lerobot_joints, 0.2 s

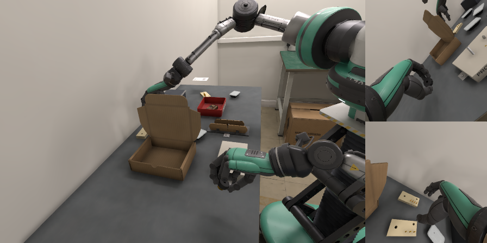R joints -51 134 32 84 63 -37 93, 665 -380 99, 20 4 -98, 84 -52 15, 63, tips 15 8 124, 24 86 125, 6 87 125, -10 40 66, -22 39 60. L joints 44 51 -51 120 30 -42 19, 535 75 84, 45 -13 -88, -63 65 -42, 22, tips 15 -27 124, 24 -64 125, 6 -64 125, -10 -43 56, -22 -42 51. Torso joints 233. Base. Camera 680 405 463, -15 -86 -49, -97 22 -9
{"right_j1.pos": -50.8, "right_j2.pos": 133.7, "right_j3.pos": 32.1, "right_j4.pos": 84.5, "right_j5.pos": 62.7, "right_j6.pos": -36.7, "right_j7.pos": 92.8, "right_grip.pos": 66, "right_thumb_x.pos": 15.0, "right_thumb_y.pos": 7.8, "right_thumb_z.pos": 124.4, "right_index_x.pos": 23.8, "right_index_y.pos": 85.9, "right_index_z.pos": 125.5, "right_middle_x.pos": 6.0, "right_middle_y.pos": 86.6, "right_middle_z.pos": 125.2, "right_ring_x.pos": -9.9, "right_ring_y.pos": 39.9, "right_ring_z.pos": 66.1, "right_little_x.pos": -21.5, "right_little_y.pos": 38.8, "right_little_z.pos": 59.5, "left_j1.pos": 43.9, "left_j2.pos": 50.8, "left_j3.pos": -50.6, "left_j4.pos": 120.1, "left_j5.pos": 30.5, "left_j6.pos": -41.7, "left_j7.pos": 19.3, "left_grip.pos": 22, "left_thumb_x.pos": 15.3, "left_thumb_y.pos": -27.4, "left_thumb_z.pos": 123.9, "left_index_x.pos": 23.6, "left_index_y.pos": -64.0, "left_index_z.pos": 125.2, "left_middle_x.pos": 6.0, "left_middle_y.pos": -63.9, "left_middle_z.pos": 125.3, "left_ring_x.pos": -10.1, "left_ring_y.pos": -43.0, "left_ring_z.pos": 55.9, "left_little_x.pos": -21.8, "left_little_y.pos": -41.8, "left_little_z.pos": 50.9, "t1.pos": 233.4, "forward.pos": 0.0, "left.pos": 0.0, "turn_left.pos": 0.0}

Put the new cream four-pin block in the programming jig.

{"right_j1.pos": -62.3, "right_j2.pos": 137.9, "right_j3.pos": 41.0, "right_j4.pos": 67.1, "right_j5.pos": 87.3, "right_j6.pos": -32.7, "right_j7.pos": 66.8, "right_grip.pos": 66, "right_thumb_x.pos": 15.1, "right_thumb_y.pos": 7.7, "right_thumb_z.pos": 124.4, "right_index_x.pos": 23.8, "right_index_y.pos": 86.1, "right_index_z.pos": 125.5, "right_middle_x.pos": 6.0, "right_middle_y.pos": 86.7, "right_middle_z.pos": 125.2, "right_ring_x.pos": -9.9, "right_ring_y.pos": 40.0, "right_ring_z.pos": 66.2, "right_little_x.pos": -21.3, "right_little_y.pos": 39.3, "right_little_z.pos": 59.6, "left_j1.pos": 44.3, "left_j2.pos": 51.0, "left_j3.pos": -50.4, "left_j4.pos": 120.5, "left_j5.pos": 30.9, "left_j6.pos": -42.1, "left_j7.pos": 19.2, "left_grip.pos": 7, "left_thumb_x.pos": 16.9, "left_thumb_y.pos": -46.2, "left_thumb_z.pos": 118.1, "left_index_x.pos": 22.3, "left_index_y.pos": -53.6, "left_index_z.pos": 121.9, "left_middle_x.pos": 5.9, "left_middle_y.pos": -56.6, "left_middle_z.pos": 122.3, "left_ring_x.pos": -10.0, "left_ring_y.pos": -42.6, "left_ring_z.pos": 55.9, "left_little_x.pos": -21.2, "left_little_y.pos": -41.2, "left_little_z.pos": 51.4, "t1.pos": 230.2, "forward.pos": -0.1, "left.pos": -0.1, "turn_left.pos": 0.0}
